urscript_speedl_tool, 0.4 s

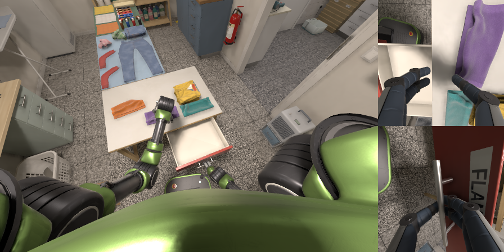R 122 963 172, -26 71 66, -25 -71 66, 0, tips 0 -3 143, 12 2 144, -12 1 144. L -138 742 442, 0 100 -3, -31 3 95, 41, tips 0 29 145, 12 -28 147, -12 -28 147. Base. Head -9 63. Camera 1683, 0 89 45, 100 0 0

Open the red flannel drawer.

speedl(in_tool([0.000, 0.000, 0.011, 0.00, 0.00, 0.00]), a=5) # right
rq_move(255) # right
set_thumb([0.000, 0.000, 0.000]) # right
set_index([0.000, 0.000, 0.000]) # right
set_middle([0.000, 0.000, 0.000]) # right
speedl(in_tool([0.000, 0.000, 0.000, 0.00, 0.00, 0.00]), a=5) # left
rq_move(173) # left
set_thumb([0.000, 0.000, 0.000]) # left
set_index([0.000, 0.000, 0.000]) # left
set_middle([0.000, 0.000, 0.000]) # left
set_base([0.000, 0.000, 0.000])
set_head([0.00, 0.00])
